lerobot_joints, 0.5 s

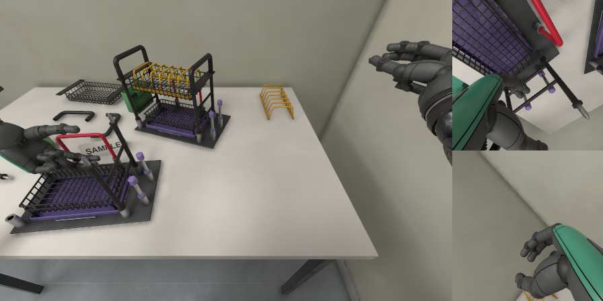R joints 10 40 12 141 4 -53 117, 536 -293 362, 88 48 -6, 48 -86 17, 25, tips 15 27 124, 23 67 125, 6 67 125, -10 40 66, -22 39 59. L joints 18 74 0 97 120 -86 103, 467 312 199, 10 -99 -10, -4 -11 99, 84, tips 15 3 124, 23 -96 125, 7 -96 126, -9 -40 66, -22 -39 59. Torso joints 197. Base. Head 0 34. Camera 167 0 486, 71 0 -71, 0 -100 0
{"right_j1.pos": 10.2, "right_j2.pos": 39.9, "right_j3.pos": 12.0, "right_j4.pos": 140.9, "right_j5.pos": 4.4, "right_j6.pos": -53.3, "right_j7.pos": 117.0, "right_grip.pos": 26, "right_thumb_x.pos": 14.9, "right_thumb_y.pos": 26.7, "right_thumb_z.pos": 124.0, "right_index_x.pos": 23.4, "right_index_y.pos": 67.0, "right_index_z.pos": 125.0, "right_middle_x.pos": 6.5, "right_middle_y.pos": 67.1, "right_middle_z.pos": 125.2, "right_ring_x.pos": -9.7, "right_ring_y.pos": 39.9, "right_ring_z.pos": 65.8, "right_little_x.pos": -21.6, "right_little_y.pos": 38.9, "right_little_z.pos": 59.4, "left_j1.pos": 17.8, "left_j2.pos": 74.1, "left_j3.pos": 0.3, "left_j4.pos": 97.0, "left_j5.pos": 120.3, "left_j6.pos": -85.6, "left_j7.pos": 103.2, "left_grip.pos": 87, "left_thumb_x.pos": 14.8, "left_thumb_y.pos": 2.9, "left_thumb_z.pos": 124.4, "left_index_x.pos": 23.5, "left_index_y.pos": -96.1, "left_index_z.pos": 125.4, "left_middle_x.pos": 6.8, "left_middle_y.pos": -96.0, "left_middle_z.pos": 125.5, "left_ring_x.pos": -9.5, "left_ring_y.pos": -40.3, "left_ring_z.pos": 65.7, "left_little_x.pos": -21.6, "left_little_y.pos": -39.3, "left_little_z.pos": 59.2, "t1.pos": 197.3, "forward.pos": 0.0, "left.pos": 0.0, "turn_left.pos": 0.0, "pan.pos": 0.0, "tilt.pos": 34.4}

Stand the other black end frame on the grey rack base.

{"right_j1.pos": 10.8, "right_j2.pos": 39.9, "right_j3.pos": 11.2, "right_j4.pos": 140.9, "right_j5.pos": 3.9, "right_j6.pos": -53.7, "right_j7.pos": 117.1, "right_grip.pos": 27, "right_thumb_x.pos": 15.0, "right_thumb_y.pos": 26.9, "right_thumb_z.pos": 124.0, "right_index_x.pos": 23.3, "right_index_y.pos": 66.3, "right_index_z.pos": 125.0, "right_middle_x.pos": 6.5, "right_middle_y.pos": 66.9, "right_middle_z.pos": 125.2, "right_ring_x.pos": -9.7, "right_ring_y.pos": 40.0, "right_ring_z.pos": 65.7, "right_little_x.pos": -21.3, "right_little_y.pos": 38.7, "right_little_z.pos": 59.1, "left_j1.pos": 18.2, "left_j2.pos": 73.8, "left_j3.pos": 0.0, "left_j4.pos": 96.4, "left_j5.pos": 120.3, "left_j6.pos": -85.9, "left_j7.pos": 102.8, "left_grip.pos": 87, "left_thumb_x.pos": 14.9, "left_thumb_y.pos": 2.7, "left_thumb_z.pos": 124.4, "left_index_x.pos": 23.4, "left_index_y.pos": -96.3, "left_index_z.pos": 125.4, "left_middle_x.pos": 6.7, "left_middle_y.pos": -96.2, "left_middle_z.pos": 125.5, "left_ring_x.pos": -9.5, "left_ring_y.pos": -40.2, "left_ring_z.pos": 65.5, "left_little_x.pos": -21.3, "left_little_y.pos": -38.7, "left_little_z.pos": 58.4, "t1.pos": 197.3, "forward.pos": 12.0, "left.pos": 46.9, "turn_left.pos": 2.1, "pan.pos": -0.1, "tilt.pos": 34.4}
